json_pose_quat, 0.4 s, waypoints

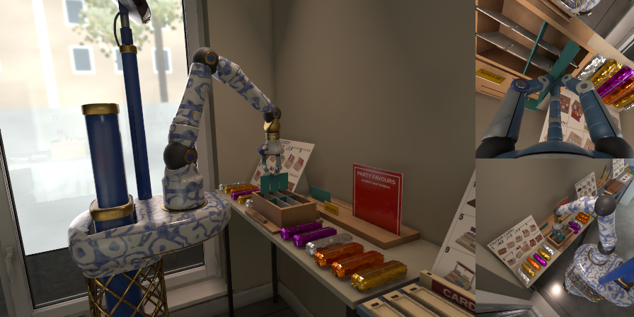R 447 65 167, 0 0 -100, -1 100 0, 0, tips 0 -9 146, 5 4 145, -5 4 145. Base. Camera -108 -944 449, 36 92 -18, 93 -38 -5
{"arm": {"position": [0.447, 0.065, 0.167], "rotation": [0.002, -0.003, 1.000, 0.002], "gripper": 0.000, "thumb": [0.000, -0.009, 0.146], "index": [0.005, 0.004, 0.145], "middle": [-0.005, 0.004, 0.145]}, "base": [0.000, 0.000, 0.000]}

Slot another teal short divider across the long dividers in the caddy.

{"arm": {"position": [0.446, 0.065, 0.094], "rotation": [0.005, -0.003, 1.000, -0.001], "gripper": 0.030, "thumb": [0.000, 0.015, 0.129], "index": [-0.024, -0.013, 0.119], "middle": [0.023, -0.013, 0.120]}}
